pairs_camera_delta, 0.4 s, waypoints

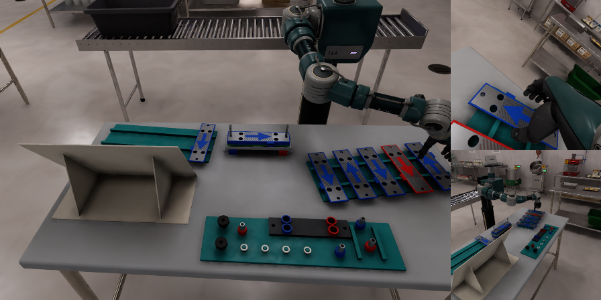R 676 14 995, 1 66 75, 99 -10 7, 68, tips 15 5 124, 21 88 126, 4 88 125, -12 88 122, -27 90 109. Base. Camera 751, -4 -75 -66

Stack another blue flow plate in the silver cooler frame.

position x=+1 y=+2 z=+2 rotation rx=-0.1 ry=-0.1 rz=-0.4 grip=+1 thumb thumb_x=+0 thumb_y=+0 thumb_z=+0 index index_x=+0 index_y=+0 index_z=+0 middle middle_x=+0 middle_y=+1 middle_z=+0 ring ring_x=+0 ring_y=+0 ring_z=+0 little little_x=+0 little_y=+0 little_z=+0 | base forward=+0 left=+0 turn_left=+0.0
